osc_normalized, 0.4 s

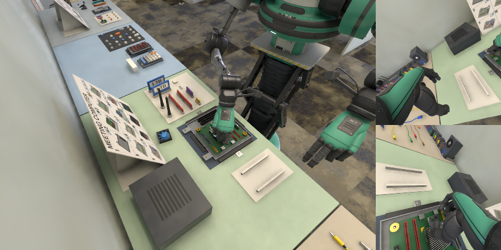R 459 64 57, -1 2 -100, 83 56 0, 15, tips 17 26 106, 17 68 108, 6 44 74, -9 40 66, -21 39 60. L 413 329 212, 0 -1 -100, -100 1 0, 68, tips 15 -5 125, 23 -88 126, 6 -89 126, -10 -40 66, -21 -39 59. Base. Camera 846 295 703, -39 -47 -79, -72 69 -5

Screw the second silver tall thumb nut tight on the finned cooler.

[0.000, -0.002, -0.019, 0.000, 0.000, 0.000, 0.69, 0.000, 0.000, 0.000, 0.000, 0.000, 0.000, 0.000, 0.000, 0.000, 0.000, 0.000, 0.000, 0.000, 0.000, 0.000, 0.000, 0.000, 0.000, 0.000, 0.000, 0.000, -0.42, 0.000, 0.000, 0.000, 0.000, 0.000, 0.000, 0.000, 0.000, 0.000, 0.000, 0.000, 0.000, 0.000, 0.000, 0.000, 0.000, 0.000, 0.000]
